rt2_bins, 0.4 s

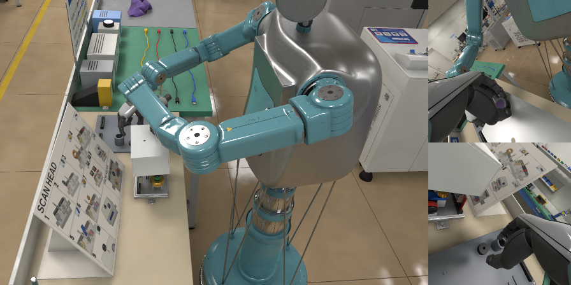R 496 -224 868, 0 0 -100, 89 45 0, 26, tips 15 18 125, 15 75 125, 6 44 74. L 413 -76 998, 0 0 -100, 47 88 0, 25, tips 16 -26 124, 24 -63 125, 5 -68 125. Base. Camera 478 917 1775, -19 -74 -64, -98 17 9

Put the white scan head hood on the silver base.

0 128 128 128 128 128 128 186 128 128 128 128 128 128 128 128 128 128 128 121 128 128 128 228 128 128 128 128 128 128 128 128 128 128 128 128
